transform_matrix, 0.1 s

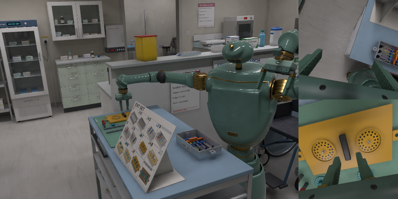R 303 -744 79, 0 1 -100, -87 49 0, 34. L 477 262 389, 41 -17 -89, -38 -93 1, 110. Base. Camera 1574 505 679, -75 -60 -29, -61 79 -5
right matrix: -0.488 -0.873 0.004 0.303 -0.873 0.488 0.012 -0.744 -0.012 0.003 -1.000 0.079; gripper: 0.034
left matrix: 0.829 -0.379 0.411 0.477 -0.336 -0.925 -0.175 0.262 0.447 0.006 -0.895 0.389; gripper: 0.110
base: 0.000 0.000 0.000

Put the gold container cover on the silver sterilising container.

right matrix: -0.488 -0.873 0.000 0.300 -0.873 0.488 -0.004 -0.757 0.004 -0.002 -1.000 0.076
left matrix: 0.829 -0.379 0.411 0.477 -0.336 -0.925 -0.174 0.262 0.446 0.007 -0.895 0.389
